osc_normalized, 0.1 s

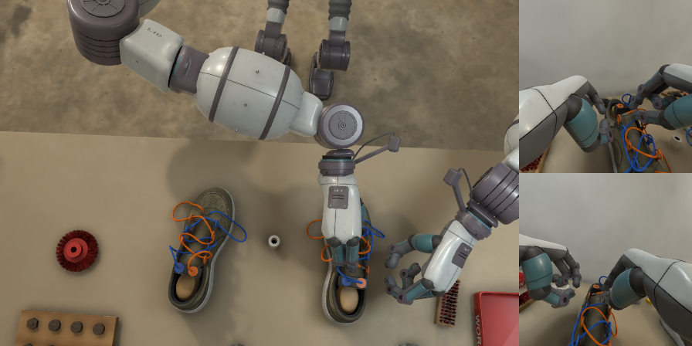R 877 151 139, 55 28 -79, 84 -14 53, 0, tips 20 49 153, 25 69 154, 9 55 79. L 890 225 113, 21 -64 -74, -97 -2 -25, 3, tips 24 -41 133, 27 -75 136, 9 -54 93. Base. Camera 980 5 1023, -27 -6 -96, -16 99 -1

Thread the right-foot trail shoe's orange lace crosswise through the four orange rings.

[0.002, 0.001, -0.008, 0.000, 0.000, 0.000, 1.00, 0.000, 0.000, 0.000, 0.000, 0.000, 0.000, 0.000, 0.000, 0.000, 0.000, 0.000, 0.000, 0.000, 0.000, 0.000, 0.94, 0.000, 0.000, 0.000, 0.000, 0.000, 0.000, 0.000, 0.000, 0.000, 0.000, 0.000, 0.000]
